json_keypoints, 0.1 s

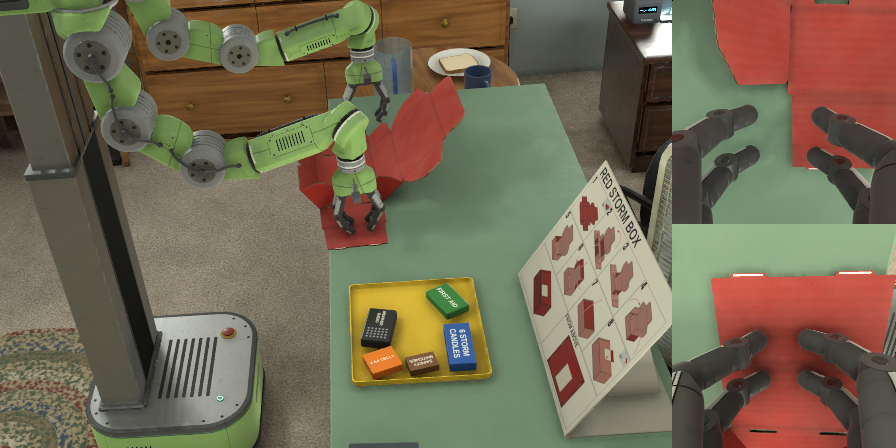R 555 -197 18, 6 0 -100, -100 -7 -6, 23, tips 18 -20 146, 18 19 146, -18 19 146, -18 -20 147. L 590 237 41, 2 -16 -99, -100 -7 0, 41, tips 19 28 147, 18 -28 147, -18 -28 146, -18 28 146. Base. Camera 572 -1769 1172, -4 81 -59, 100 -1 -8
{"right": {"points": [548.4, -196.8, 138.0, 576.4, -195.0, 19.4, 533.7, -198.1, 17.0], "thumb": [18.3, -20.2, 146.4], "index": [18.4, 18.7, 146.2], "middle": [-18.4, 18.9, 146.2], "ring": [-18.4, -19.6, 146.9]}, "left": {"points": [587.9, 256.4, 159.8, 559.5, 234.8, 41.3, 619.9, 238.9, 41.6], "thumb": [18.6, 28.3, 146.5], "index": [18.4, -28.3, 146.7], "middle": [-18.4, -27.9, 146.4], "ring": [-18.4, 27.5, 146.5]}, "base": [0.0, 0.0, 0.000]}

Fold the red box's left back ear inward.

{"right": {"points": [546.5, -196.1, 126.4, 577.1, -193.8, 8.0, 529.5, -197.1, 5.3], "thumb": [18.3, -19.6, 146.5], "index": [18.4, 23.0, 148.5], "middle": [-18.4, 22.3, 148.4], "ring": [-18.4, -19.9, 146.9]}, "left": {"points": [590.5, 255.7, 158.0, 562.2, 234.2, 39.5, 622.2, 238.1, 39.7], "thumb": [18.4, 28.7, 146.4], "index": [18.4, -28.8, 146.2], "middle": [-18.4, -27.7, 146.5], "ring": [-18.4, 27.1, 146.4]}}
